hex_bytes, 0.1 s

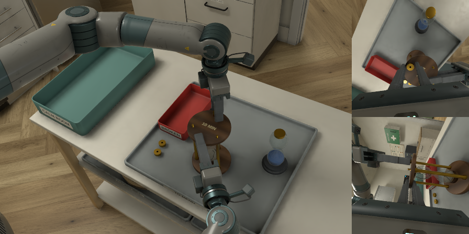R -29 832 620, -18 0 98, 0 100 0, 10. L 29 810 701, 0 100 0, 14 0 -99, 35. Base. Camera 1015, -9 76 65, 99 11 0

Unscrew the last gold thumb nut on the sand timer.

800800800800800800FFF800800800800800800DF6800800800
